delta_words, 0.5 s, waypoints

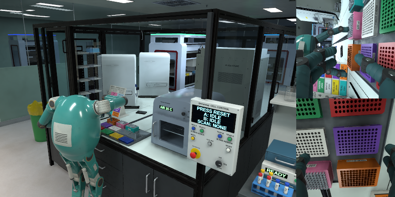R -438 834 2233, 4 100 5, -75 -1 66, 126, tips 0 -73 146, 12 75 145, -12 75 145. L -520 815 2148, 86 19 47, -14 98 -15, 31, tips 0 24 146, 12 -23 146, -12 -23 146. Base. Camera 938, 0 26 96, 100 -1 0

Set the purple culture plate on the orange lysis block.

R left 22 down 7 away 26 tipaway 1 tipright 1t500493497i500504498m500504498 L right 0 tipaway 0 close 1t500500501i500501500m500501500 B500500500
